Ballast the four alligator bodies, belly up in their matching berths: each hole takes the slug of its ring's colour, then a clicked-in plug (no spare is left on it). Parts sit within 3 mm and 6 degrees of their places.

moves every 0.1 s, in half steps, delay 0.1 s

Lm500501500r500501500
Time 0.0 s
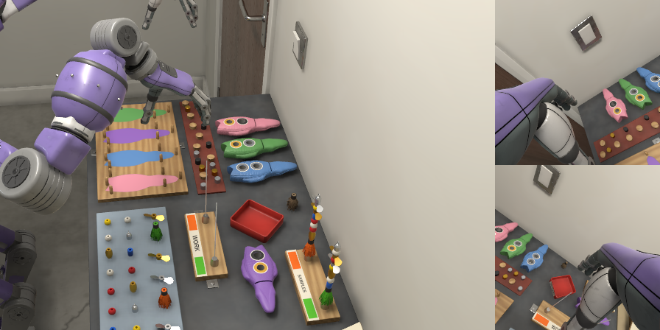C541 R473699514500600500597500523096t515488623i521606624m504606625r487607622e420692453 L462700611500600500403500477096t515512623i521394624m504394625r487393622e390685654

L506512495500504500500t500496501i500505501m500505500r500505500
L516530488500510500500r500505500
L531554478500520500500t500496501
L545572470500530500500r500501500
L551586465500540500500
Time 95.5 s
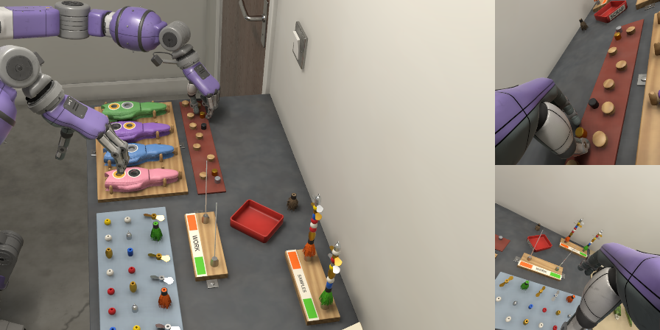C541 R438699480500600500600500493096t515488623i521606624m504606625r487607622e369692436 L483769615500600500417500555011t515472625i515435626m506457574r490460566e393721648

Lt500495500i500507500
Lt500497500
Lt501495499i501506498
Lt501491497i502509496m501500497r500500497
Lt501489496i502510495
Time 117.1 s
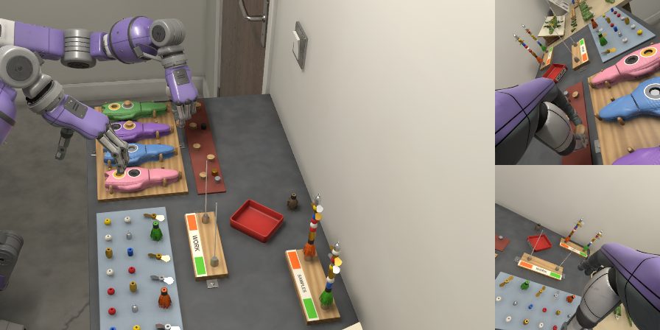C541 R438699480500600500600500493096t515488623i521606624m504606625r487607622e369692436 L467753582501600501456500590005t515467624i516438625m506456566r490459557e397734632

L390498431m500499497r500499499
L404508443
L438528463
L471542482
L493534495
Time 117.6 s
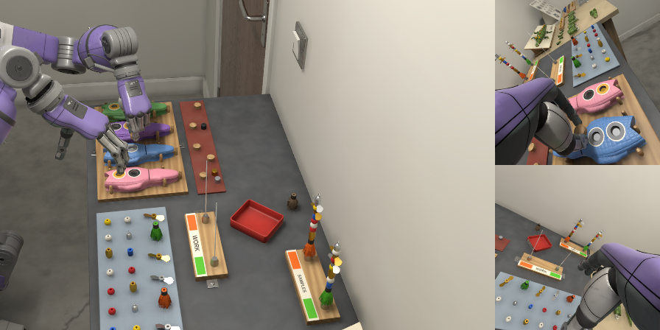C541 R438699479500600500600500493096t515488623i521606624m504606625r487607622e369692436 L442754567501600501456500590006t515467624i516438625m506455563r490458556e390742636

hold
L500502500
hold
hold
L500504503
L500508503
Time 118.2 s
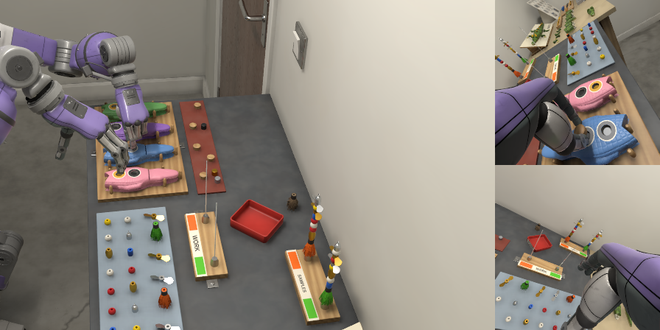C541 R438699480500600500600500493096t515488623i521606624m504606625r487607622e369692436 L441758566500600500456500590006t515467624i516438625m506455562r490458556e389744636

L500512503
L500512500
L500508500
hold
hold
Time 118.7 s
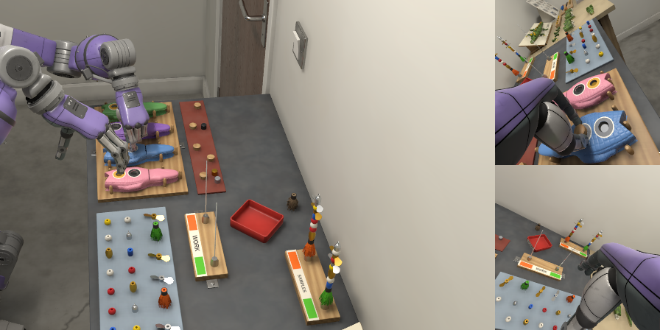C541 R438699480500600500600500493096t515488623i521606624m504606625r487607622e369692436 L441760566500600500456500590006t515467624i516438625m506455562r490458556e388745637

Lt502492498i501508498r500499500
Lt500497499i500503499
Lt500501500i500499500r500501500
Lt500501500i500499500r500501500
Lt500502500i500498500
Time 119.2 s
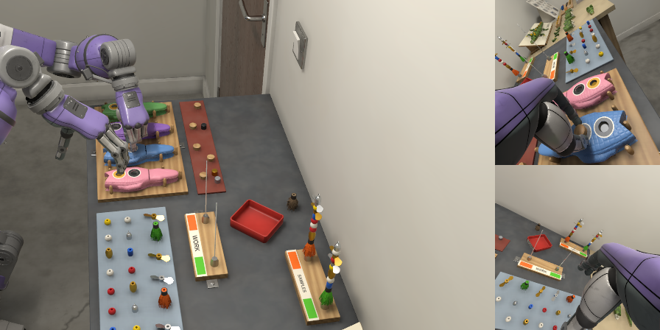C541 R438699480500600500600500493096t515488623i521606624m504606625r487607622e369692436 L441760566500600500456500590008t515468624i516436626m506455562r490458556e388745637

Lt500502500i500498500
Lt500506500i500495500m500500502r500500502
Li500497500m500501506r500501505
Lr500502506
Lm500500506r500501506
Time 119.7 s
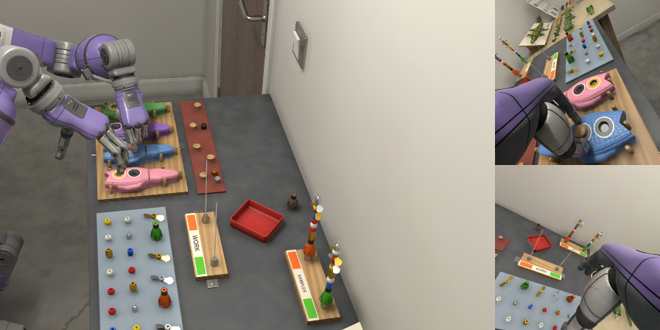C541 R438699480500600500600500493096t515488623i521606624m504606625r487607622e369692436 L441760566500600500456500590016t515474624i516432626m506456566r490459559e388745637

L500496500m500499504r500500505
L503476500500498500500m500500502
L511456501500496500500i499500500m500500502r500500502
L550460502500492500500m500500502
L591480502500488500500m500500502
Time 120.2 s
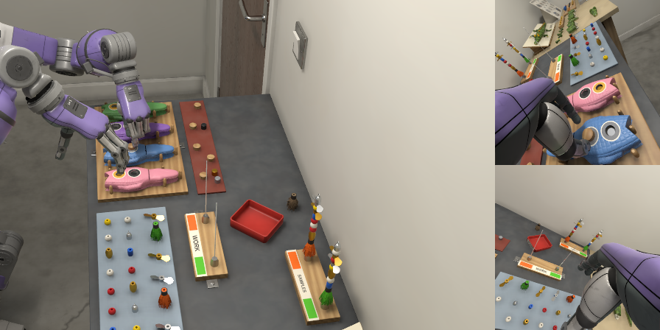C541 R438699480500600500600500493096t515488623i521606624m504606625r487607622e369692436 L442755567500600500454500589016t515475624i515431626m506456571r490460566e390743636

L621500505500484500500m500500502
L632514506500482500500
L635522506500480500500m500501501
L633526505500480497500
L622538506500480497500
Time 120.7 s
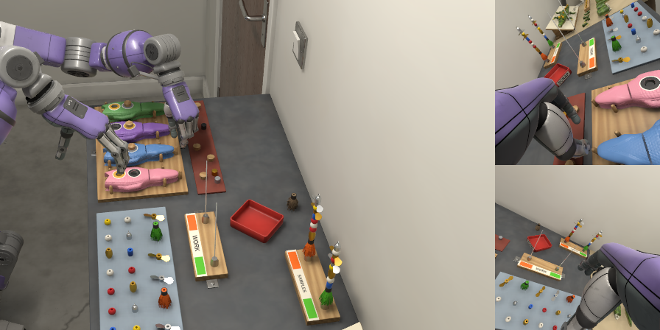C541 R438699480500600500600500493096t515488623i521606624m504606625r487607622e369692436 L474756568498600500441499581016t515475624i515431626m506456574r490460566e401735624

L601552505500484497500
L558560503
L521556501502496496500
L504536502
hold
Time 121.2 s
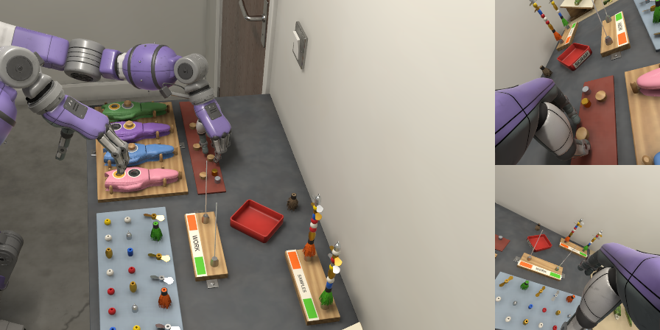C541 R438699480500600500600500493096t515488623i521606624m504606625r487607622e369692436 L491769569499600500434500575016t515475624i515431626m506457574r490460566e408728609

hold
hold
Lt500495500i500506500
hold
Li501507500
Lt500496500i501507500
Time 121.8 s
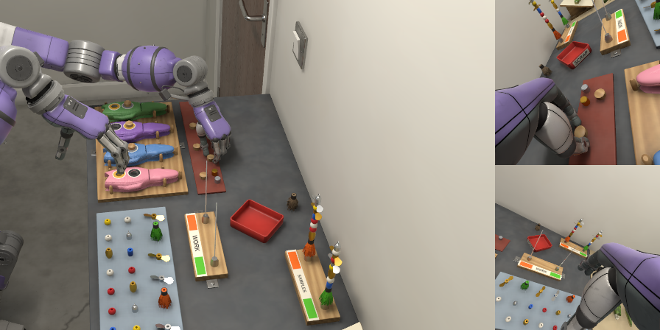C541 R438699480500600500600500493096t515488623i521606624m504606625r487607622e369692436 L491769569500600500434500575009t515471624i515436626m506457574r490460566e407730610

Lt500496500i501506500
Lt500498500i500504499
Lt501494498i501507497m500500499r500500499
L500502500t501489497i502511496m500500497r500500497
L500488500t501488496i502511496
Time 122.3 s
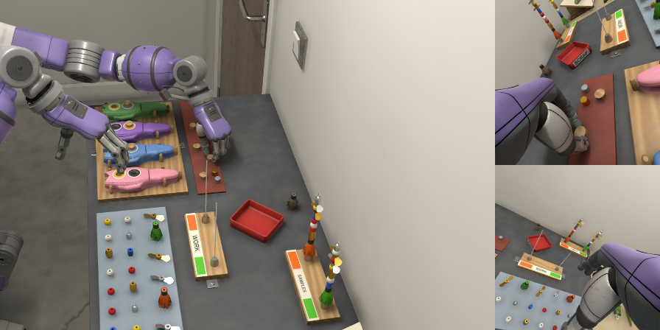C541 R438699480500600500600500493096t515488623i521606624m504606625r487607622e369692436 L491769569500600500434500575007t515470625i516440626m506457573r490460565e407730610

L500462500t501487496i502512496m500500497r500500497
L481440489500508500500m500500497r500500497
L448436470500518500500t501488497m500500497
L416446451500528500500m500500497r500500497
L393462439498534501500e482530529
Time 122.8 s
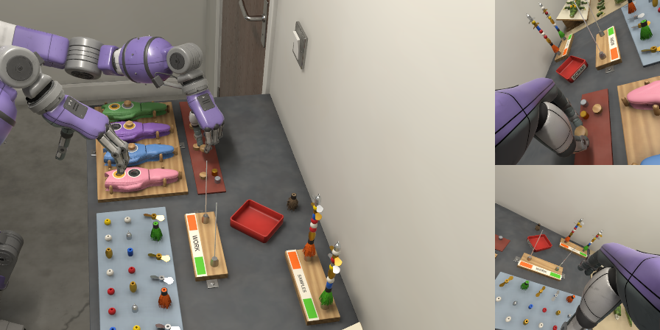C541 R438699480500600500600500493096t515488623i521606624m504606625r487607622e369692436 L484758565501600500440500580006t515469624i516440625m507457568r490460561e407729612

L381476433500538503500m500500497r500499497
L377482431500542503500
L384486433500540503500m500500497r500499498
L388494435498536501500
L415512450498526501500
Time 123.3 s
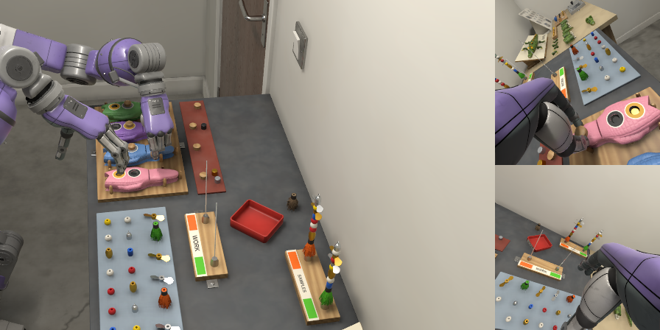C541 R438699480500600500600500493096t515488623i521606624m504606625r487607622e369692436 L455752548501600500470500595006t515469624i516440625m507456564r490458557e403736617

L452536471500516503500m500499499r500499499
L480540488500508503500
L495524497
hold
hold
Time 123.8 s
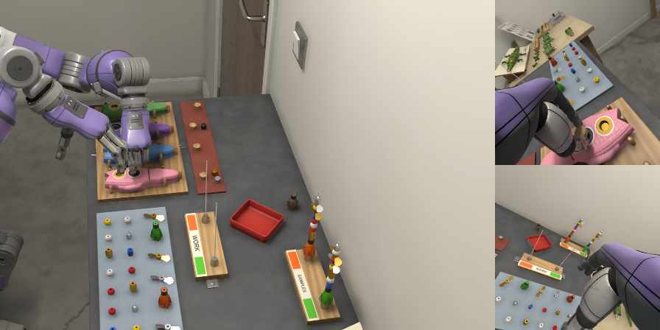C541 R438699480500600500600500493096t515488623i521606624m504606625r487607622e369692436 L445758543500600500480500598007t515469624i516440625m507455563r490457556e400742616

L503504500
L503508500
L503512500
L502512499
L500508500
hold
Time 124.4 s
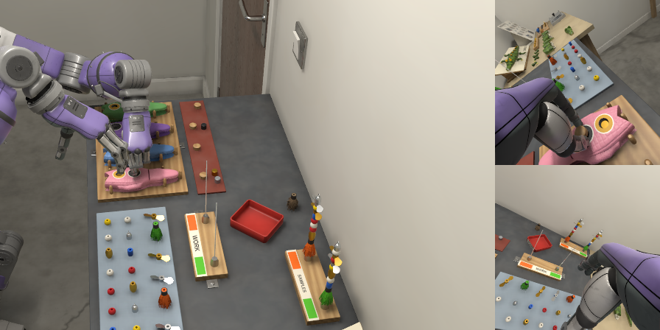C541 R438699480500600500600500493096t515488623i521606624m504606625r487607622e369692436 L446760543500600500480500598007t515469624i516440625m507455563r490457556e399743616

hold
hold
Lt501494499i500506499
Lt501500500i500501500
Lt500501500i500499500
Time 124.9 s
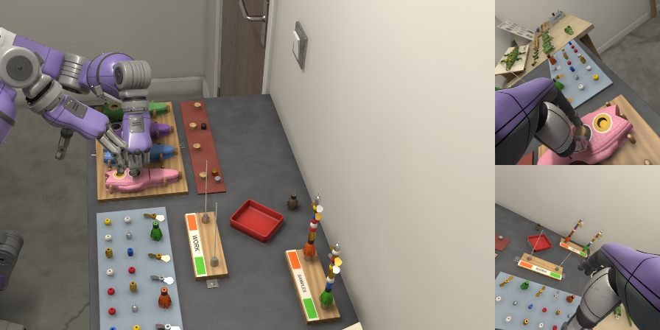C541 R438699480500600500600500493096t515488623i521606624m504606625r487607622e369692436 L446760543500600500480500598007t515470624i516440626m507455563r490457556e399743616

Lt500502500i501499500
Lt500502500i500498500
Lt500502500i500497500
Lt500504500i499493500m500500503r500501504
Lt500503500m500501504r500501505
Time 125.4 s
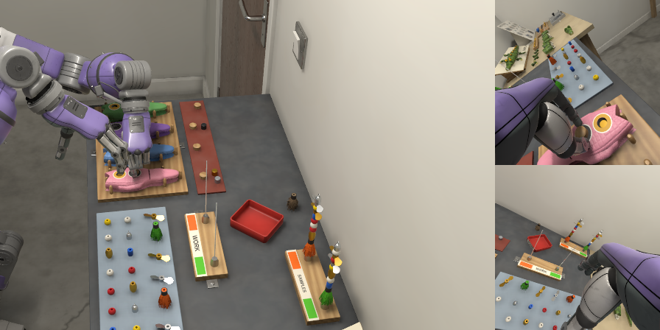C541 R438699480500600500600500493096t515488623i521606624m504606625r487607622e369692436 L446760543500600500480500598011t515473625i516437626m507455563r490457556e399743616

Lm500501508r500501505
Lr500501505
Li500500499m500499504r500501505
Lm499500502
L500488500m499500502
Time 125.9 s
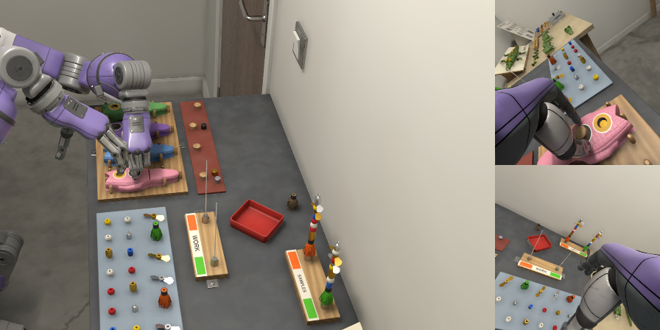C541 R438699480500600500600500493096t515488623i521606624m504606625r487607622e369692436 L446760543500600500480500598017t515475625i515431626m507456571r490459564e399743616

L503468500500498500500r500500501
L524458504500490500500m500500502
L557468511500480500500
L589486519500470500500
L606506521500464500500
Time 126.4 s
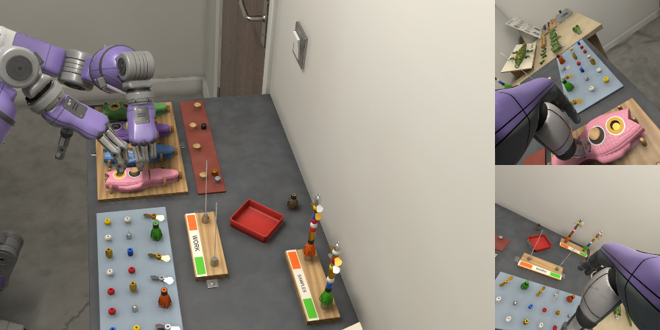C541 R438699480500600500600500493096t515488623i521606624m504606625r487607622e369692436 L451754544500600500473500596017t515476625i515431625m506457574r490460566e402739614

L615518524502460499500
L618524524502458499500
L607534523500462497500
L585550517500468497500
L557560511500476497500
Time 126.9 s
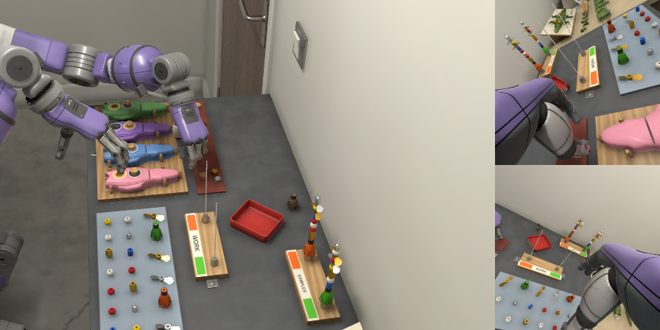C541 R438699480500600500600500493096t515488623i521606624m504606625r487607622e369692436 L479758550499600500443499582017t515476625i515431625m506457574r490460566e407730606

L527556505
L507542502500496497500
hold
L500504500
hold
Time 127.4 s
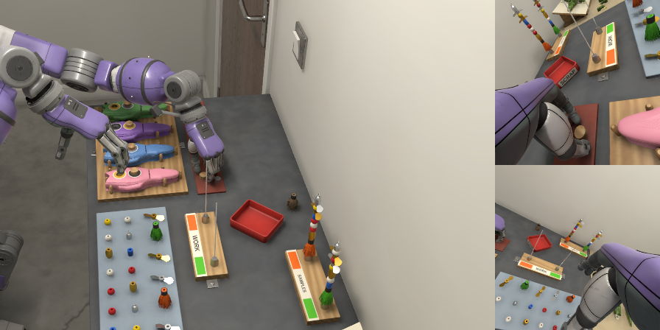C541 R438699480500600500600500493096t515488623i521606624m504606625r487607622e369692436 L487769551500600500434500575017t515476625i515431625m506457574r490460566e407731602

hold
Lt500494500i500504500
hold
Lt500494500i500504500
Lt500495500i500504500
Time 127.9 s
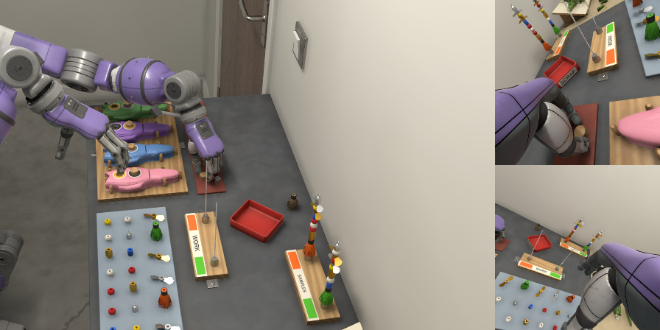C541 R438699480500600500600500493096t515488623i521606624m504606625r487607622e369692436 L487769551500600500434500575010t515471625i516434625m506457574r490460566e407732602

Lt500495500i500504500
Lt500495500i500504500
Lt500497499i500503499
Lt501493497i501507498m500500498r500500498
Lt501489496i502511497m500500497r500500497
Lm500500497r500500497
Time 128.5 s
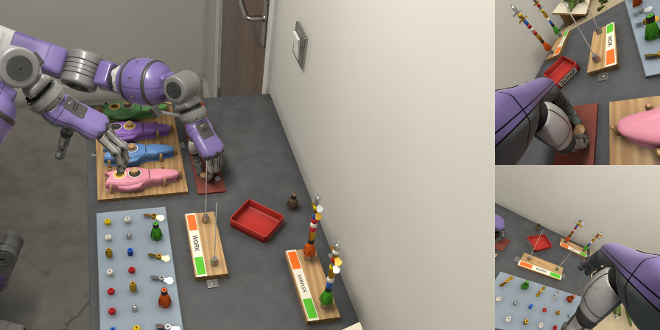C541 R438699480500600500600500493096t515488623i521606624m504606625r487607622e369692436 L487769551500600500434500575006t515467625i515437625m506457574r490460565e407732602

L500486500t500489497i501511497m500500497r500500497
L500460500500502500500t501489497m500500497r500500497
L479438496500512500500m500500497r500500497
L442436487500528500500
L406448480500542500500m500500497r500499497e489516544
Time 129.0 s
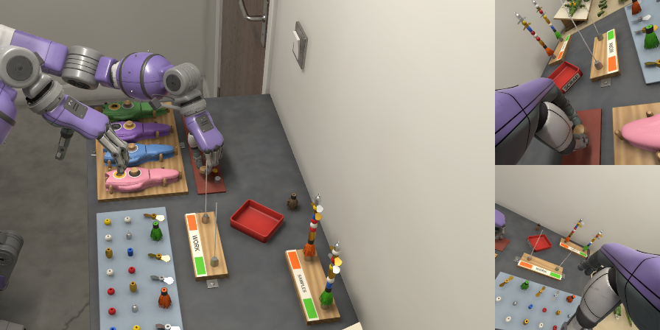C541 R438699479500600500600500493096t515488623i521606624m504606625r487607622e369692436 L485762551500600500437500577005t515467624i515437625m506456569r490459560e408730603

L382462476500552500500
L372476476501558502500m500500497r500499498
L371482474500560503500
L371486474500558503500m500500497r500499499
L376494475500552503500
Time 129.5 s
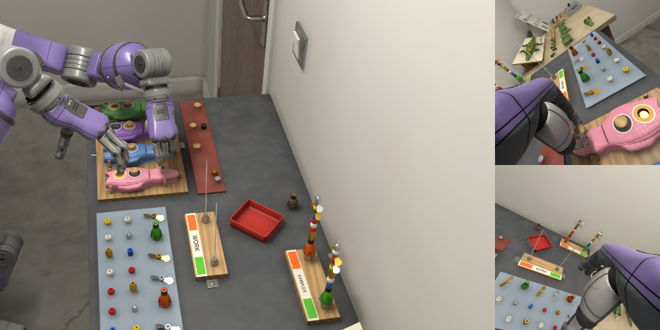C541 R438699480500600500600500493096t515488623i521606624m504606625r487607622e369692436 L457753545501600500476500597005t515467624i515437625m506456565r490458557e404736613

L404512481500540503500
L442534487500526503500m500499499r499499499
L479540496500512503500
hold
L500506500
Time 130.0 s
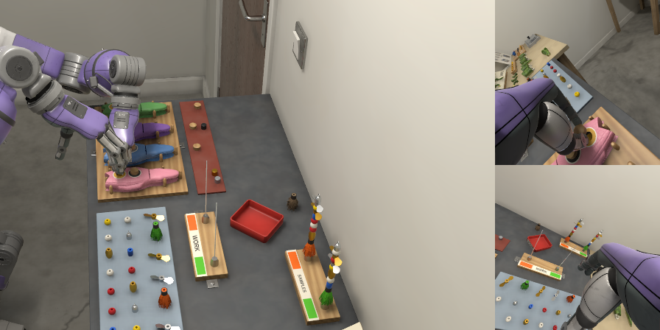C541 R438699480500600500600500493096t515488623i521606624m504606625r487607622e369692436 L437757541500600500506500600005t515467624i515437625m506455562r489457556e400743615

hold
hold
L498504501
L500510503
L500514503
L500512500
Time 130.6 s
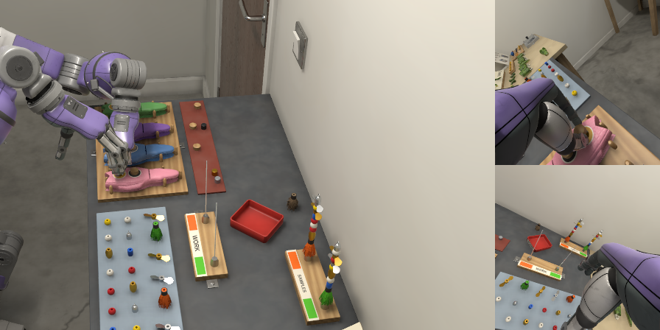C541 R438699480500600500600500493096t515488623i521606624m504606625r487607622e369692436 L437759541500600500506500600005t515467624i515437625m506455562r489457556e399743615

L500508500
hold
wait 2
Lt500494499i501506499
Lt501500500i500501500
Lt500501500i500499500
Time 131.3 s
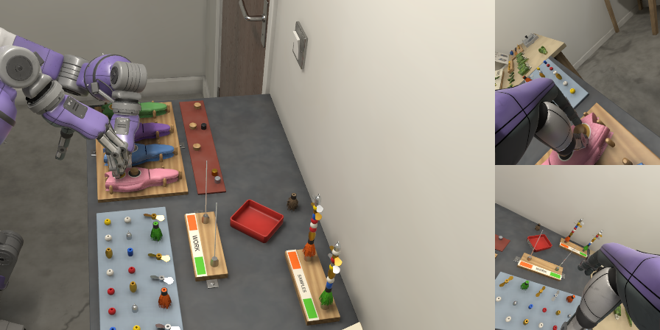C541 R438699480500600500600500493096t515488623i521606624m504606625r487607622e369692436 L437761541500600500506500600006t515467624i515437626m506455562r489457556e398744615

Lt500502500i500499500
Lt500502500i500498500
Lt500502500i500497500
Lt500506500i500495500m500501504r500502504
Li500497500m500501506r501503506
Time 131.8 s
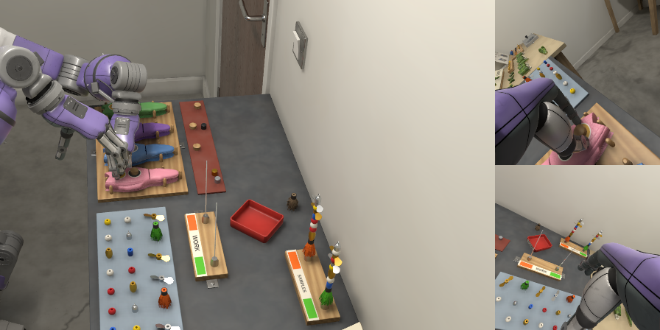C541 R438699480500600500600500493096t515488623i521606624m504606625r487607622e369692436 L437761541500600500506500600010t515470625i515434626m506455562r489457556e398744615

Lm500500507r501503507
Lm500500503r500501506
Lm500500502r500500504
Lm500500502
L500488500r500500501
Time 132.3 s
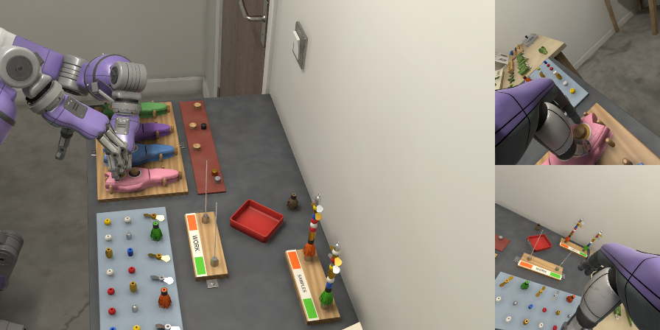C541 R438699480500600500600500493096t515488623i521606624m504606625r487607622e369692436 L437761541500600500506500600016t515475625i515431626m506456569r490460565e398744615

L501466502m500500502
L520456515500494500500m500500502
L549464540500484500500m500500502
L575484563500476500500m500500502
L589502578500472500500
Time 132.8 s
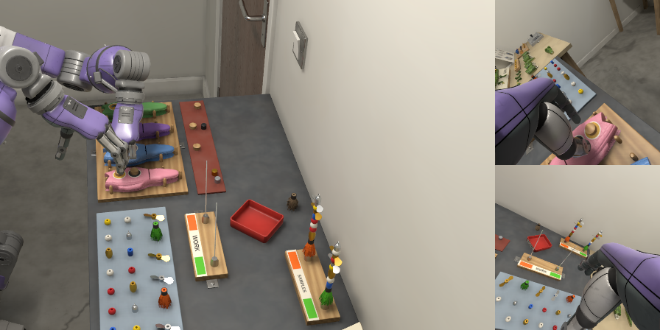C541 R438699479500600500600500493096t515488623i521606624m504606625r487607622e369692436 L441753545500600500501500600016t515475625i515431626m507457572r490460566e401740616

L595514583500468500500
L598518583502466499500
L596518580502468499500
L597516581502468499500
L586528574502470499500
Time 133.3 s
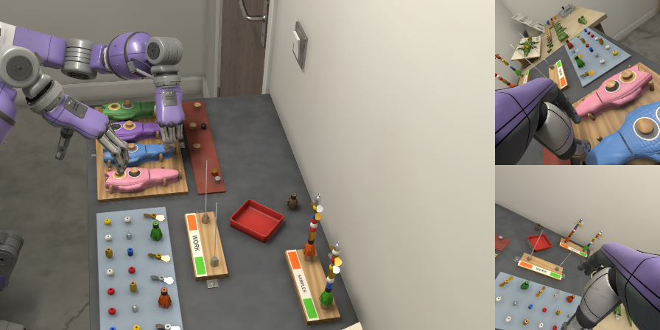C541 R438699480500600500600500493096t515488623i521606624m504606625r487607622e369692436 L465756566499600500474500596016t515475625i515431626m507457574r490460566e402734621

L575544563500474497500
L551556542500482497500
L523556520
L507544505502496499500
hold
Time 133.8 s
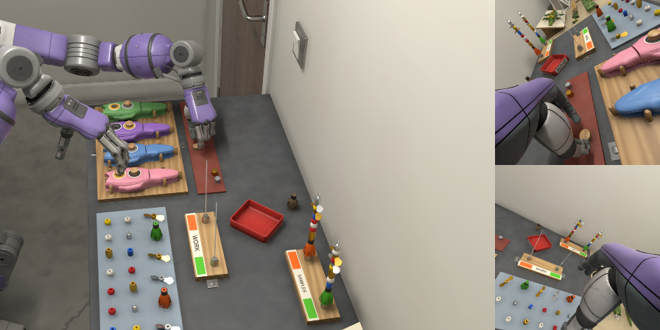C541 R438699480500600500600500493096t515488623i521606624m504606625r487607622e369692436 L481767579500600500456500590016t515475625i515431626m507457574r490460566e404732620

hold
L499500498
hold
Lt500494500i500507500
hold
Lt500494500i500507500
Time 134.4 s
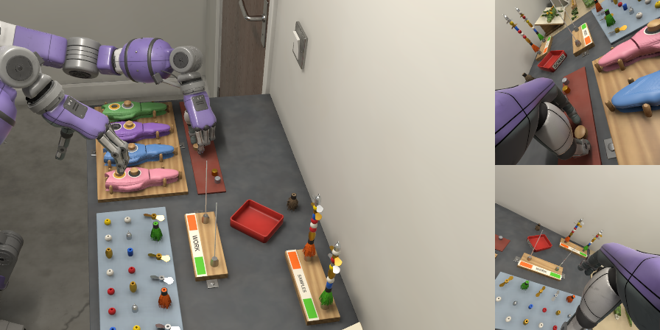C541 R438699480500600500600500493096t515488623i521606624m504606625r487607622e369692436 L481770579500600500455500589014t515474625i515432626m507457574r490460566e403733620

Lt500495500i501507500
Lt500499499i500503499
Lt500495498i501507498
Lt501490497i502510496m500500497r500500497
Lt501487496i502512496
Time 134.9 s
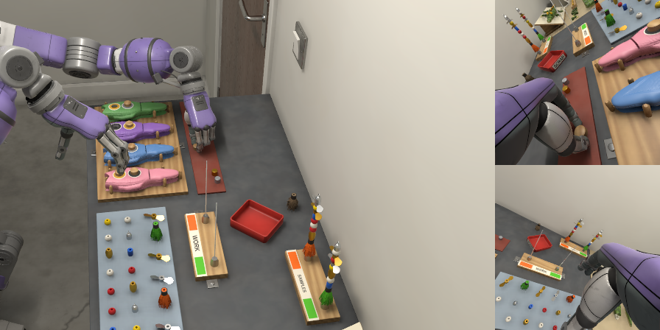C541 R438699480500600500600500493096t515488623i521606624m504606625r487607622e369692436 L481769579500600500455500590007t515470624i515439626m507456574r490460566e403733620

L499486498m500500497r500500497
L499462498m500500497r500500497
L485444497500488500500t501488497m500500497
L460442491500470500500m500500497r500500497
L432454488500460500500e461532561
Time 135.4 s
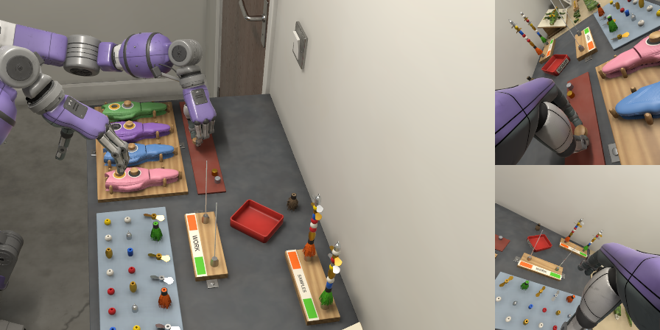C541 R438699479500600500600500493096t515488623i521606624m504606625r487607622e369692436 L480763579500600500453500588006t515469624i516440625m507456569r490460561e403732621

L402468485498472501500m500500497r500499497
L382482483498494501500
L380492477498526501500
L392496473500552503500m500499497r500499499
L407494469500566503500
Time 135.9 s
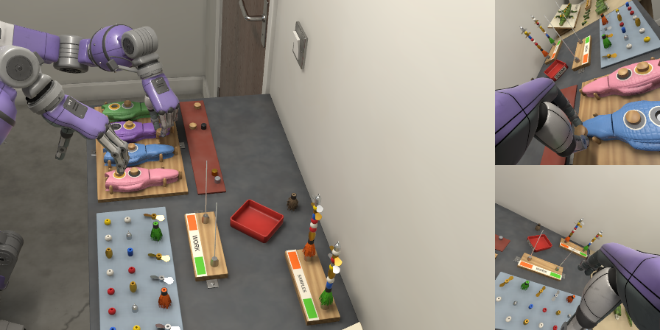C541 R438699480500600500600500493096t515488623i521606624m504606625r487607622e369692436 L455755575501600500442501582006t515469624i516440625m507456565r490459557e392741636

L417492466501572502500
L428492463498570501500r500499499
L440500463498562501500
L461516472500542503500
L479528483500522503500
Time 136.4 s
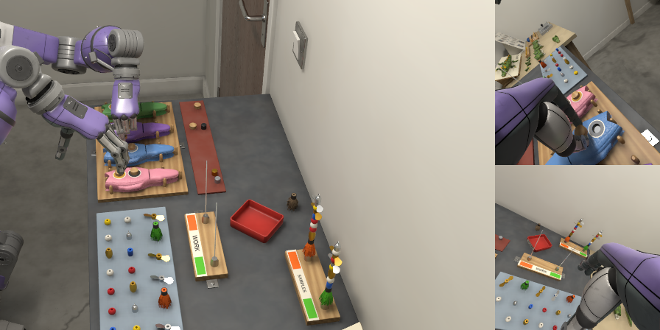C541 R438699480500600500600500493096t515488623i521606624m504606625r487607622e369692436 L435754566501600500496500600007t515469624i516440625m507455563r490457556e391742635

L492522493498510501500
hold
L500500500500500500500
hold
hold
L501504502
